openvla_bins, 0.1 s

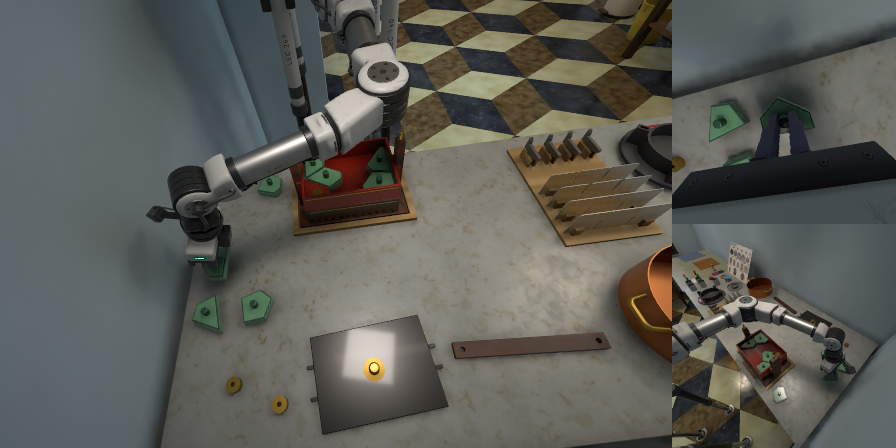R -269 76 657, -19 57 80, -8 -82 57, 14. Base. Camera 623, -9 -56 -83

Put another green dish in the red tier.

133 116 114 129 137 140 0 128 128 128
